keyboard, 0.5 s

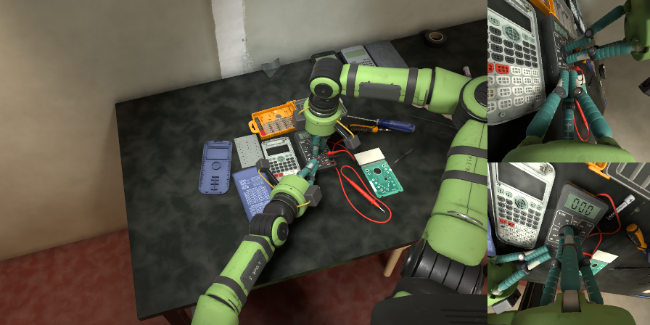R 131 805 593, 0 100 1, 33 -1 95, 13. L 116 808 539, 49 25 84, 12 -97 22, 2. Camera 844, -5 82 57, 100 6 0

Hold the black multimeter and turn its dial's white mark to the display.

R> w2 q45 x13 L> x2
